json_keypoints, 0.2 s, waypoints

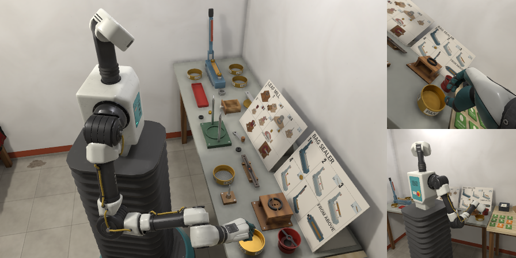R 496 -230 118, 40 24 -88, 77 43 47, 17, tips 15 31 124, 23 63 125, 6 63 125, -10 40 66, -21 39 60. Base. Camera 393 -932 1215, -10 76 -65, 99 12 0
{"arm": {"points": [447.7, -258.1, 224.0, 481.8, -237.7, 109.3, 510.5, -221.5, 126.7], "thumb": [15.0, 30.5, 124.2], "index": [23.3, 62.6, 125.0], "middle": [5.9, 62.9, 124.8], "ring": [-9.8, 39.7, 65.7], "little": [-21.4, 39.1, 59.6]}, "base": [0.0, 0.0, 0.000]}

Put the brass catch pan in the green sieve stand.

{"arm": {"points": [441.5, -254.7, 201.3, 475.7, -234.9, 86.4, 504.7, -218.3, 104.1], "thumb": [15.1, 30.1, 124.7], "index": [23.3, 62.7, 125.1], "middle": [5.9, 63.0, 124.9], "ring": [-9.9, 39.9, 65.7], "little": [-21.0, 39.3, 58.9]}}
